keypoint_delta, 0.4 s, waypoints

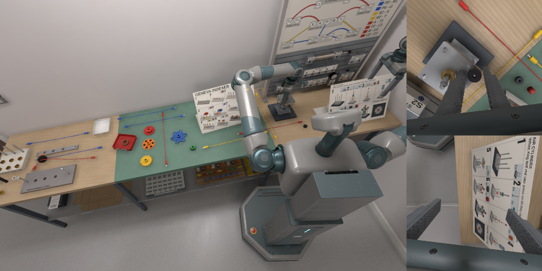R 901 846 880, 0 100 0, -2 0 100, 128. L 461 1035 980, 0 100 0, -50 0 -86, 34. Base. Camera 1192, -7 82 57, 100 8 0

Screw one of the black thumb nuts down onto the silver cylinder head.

R500500500 L500500500554501499446500500 B500500500
